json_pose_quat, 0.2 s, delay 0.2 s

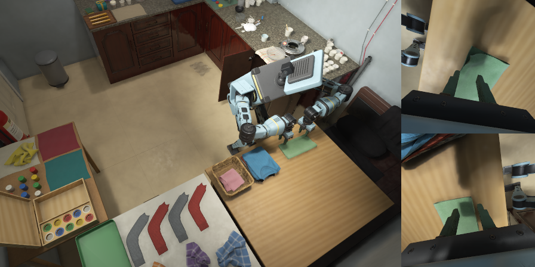R 433 -98 835, 13 0 -99, -99 1 -13, 42. L 443 82 827, 12 2 -99, 97 19 13, 39. Base. Camera 1038 -1097 2361, -49 27 -83, 45 89 3
{"right": {"position": [0.433, -0.098, 0.835], "rotation": [0.046, -0.701, 0.710, -0.048], "gripper": 0.042}, "left": {"position": [0.443, 0.082, 0.827], "rotation": [0.040, 0.636, 0.769, 0.048], "gripper": 0.039}, "base": [0.000, 0.000, 0.000]}

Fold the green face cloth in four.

{"right": {"position": [0.436, -0.112, 0.857], "rotation": [0.036, -0.702, 0.710, -0.036], "gripper": 0.045}, "left": {"position": [0.448, 0.087, 0.833], "rotation": [0.035, 0.513, 0.857, 0.028]}}
